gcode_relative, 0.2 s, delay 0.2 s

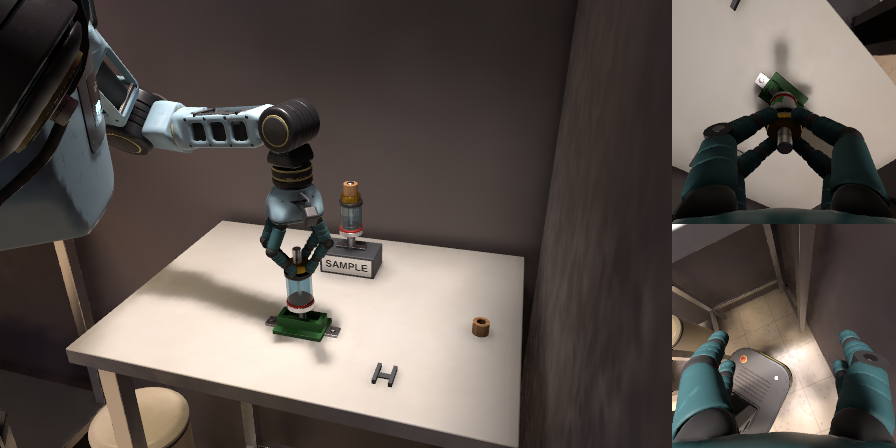R 281 -193 818, 49 38 -78, 46 -88 -14, 112, tips 19 -66 131, 19 66 131, -19 66 131, -19 -66 131. L 363 184 986, 0 1 -100, -100 3 0, 13, tips 19 15 128, 19 -15 129, -19 -14 128, -19 15 129. Base. Camera 139 -546 1401, 34 84 -42, 93 -38 -2

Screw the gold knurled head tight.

T2 G91 G1 X-0.1 Y0.2 Z-0.5 A0.2 B0.2 C-25.2 S0.2
